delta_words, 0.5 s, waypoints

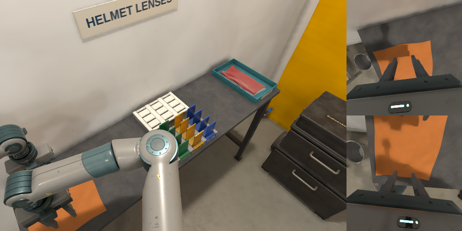R -358 763 195, 0 100 0, 81 0 59, 50. L -461 764 336, 0 100 0, 81 0 58, 50. Base. Camera 829, 1 76 65, 100 -1 0

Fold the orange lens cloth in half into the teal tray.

R left 5 down 52 cw 1 L left 1 down 53 away 2 cw 1 B500500500
